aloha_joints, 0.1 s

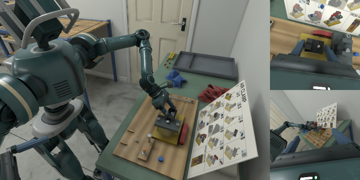R joints -21 30 58 134 -56 80 -25, 293 -302 1149, 57 82 -7, 77 -57 -30, 110. L joints 95 50 -118 117 -145 58 90, 524 205 939, 67 -1 -74, -2 -100 0, 68. Torso joints 431. Base. Camera 600 -424 1542, -33 73 -60, 92 39 -3
[1.661, 0.869, -2.068, 2.038, -2.533, 1.004, 1.562, 0.61, -0.365, 0.517, 1.020, 2.337, -0.974, 1.388, -0.435, 1.00, 0.431, 0.000, 0.000, 0.000]

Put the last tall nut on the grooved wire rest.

[1.711, 0.882, -2.059, 2.062, -2.474, 1.021, 1.531, 0.61, -0.364, 0.521, 1.024, 2.338, -0.971, 1.387, -0.430, 1.00, 0.429, 0.000, 0.000, 0.000]
